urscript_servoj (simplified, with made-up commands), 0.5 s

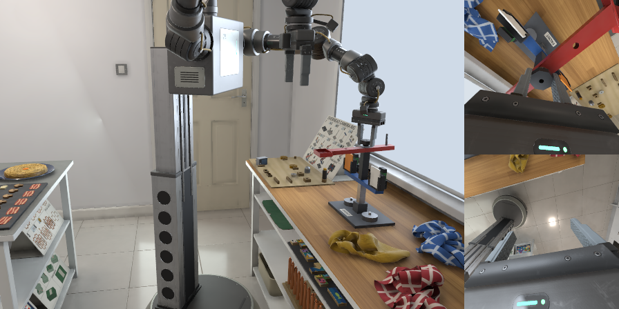R joints -28 138 27 110 -63 34 113, 460 -420 558, 0 0 -100, 48 -88 0, 110. L joints 94 -9 -135 45 -57 33 -144, 653 73 295, 0 0 -100, -90 45 0, 38. Torso joints 933. Base. Camera 630 -1441 629, -31 92 -26, 95 32 0
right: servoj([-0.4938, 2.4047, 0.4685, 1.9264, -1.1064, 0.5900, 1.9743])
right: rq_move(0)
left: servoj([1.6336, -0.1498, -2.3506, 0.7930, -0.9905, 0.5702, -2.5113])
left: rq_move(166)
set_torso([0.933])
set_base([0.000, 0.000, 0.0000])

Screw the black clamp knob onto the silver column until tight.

right: servoj([-0.4922, 2.4041, 0.4685, 1.9280, -1.1069, 0.5900, 1.9747])
left: servoj([1.6750, -0.1609, -2.4667, 0.8618, -0.8566, 0.6328, -2.8220])
left: rq_move(178)
set_base([0.000, 0.000, 0.0005])
